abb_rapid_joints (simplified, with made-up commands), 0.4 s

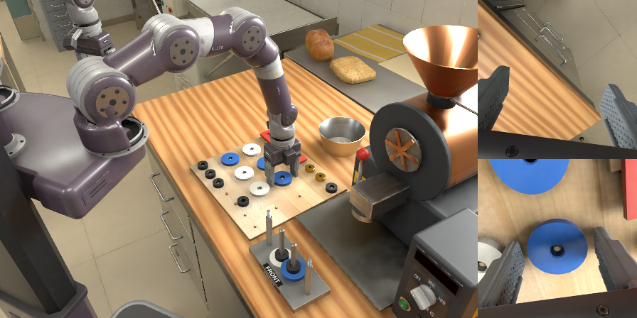R joints 29 73 13 76 -1 18 97, 432 -399 24, -1 0 -100, 81 -58 0, 72. L joints -18 4 26 120 0 31 18, 335 100 316, 0 0 -100, 0 100 0, 94. Torso joints 935. Base. Camera -426 -744 847, 68 38 -63, 44 -89 -7
T_ROB_R: MoveAbsJ [29.4,72.8,13.4,76.3,-0.7,17.6,96.9], v10, fine, tool0;
T_ROB_R: g_MoveTo 71.8;
T_ROB_L: MoveAbsJ [-17.8,3.6,25.7,119.6,0.0,31.1,17.8], v10, fine, tool0;
T_ROB_L: g_MoveTo 94.0;
Set_torso [935.3];
Set_base [0.0,0.0,0.0];

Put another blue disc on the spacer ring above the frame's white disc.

T_ROB_R: MoveAbsJ [29.4,73.0,13.3,76.2,-0.6,17.9,96.8], v10, fine, tool0;
T_ROB_R: g_MoveTo 47.0;
